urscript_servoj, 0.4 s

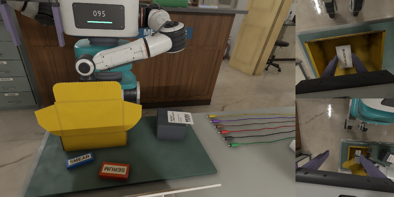R joints 133 47 -99 118 -53 97 -109, 328 -177 1161, 0 0 -100, 0 100 0, 128. L joints 87 7 -106 93 -99 74 -88, 419 -21 852, 9 1 -100, -8 100 0, 55. Torso joints 392. Base. Camera 957 102 1329, -84 12 -53, 11 99 5
servoj([2.3289, 0.8147, -1.7204, 2.0546, -0.9246, 1.6915, -1.9012]) # right
rq_move(0) # right
servoj([1.5175, 0.1292, -1.8522, 1.6219, -1.7321, 1.2914, -1.5294]) # left
rq_move(145) # left
set_torso([0.392])
set_base([0.000, 0.000, 0.0000])

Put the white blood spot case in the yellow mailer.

servoj([1.4836, 0.1224, -1.8777, 1.6000, -1.7654, 1.2609, -1.5299]) # left
rq_move(165) # left
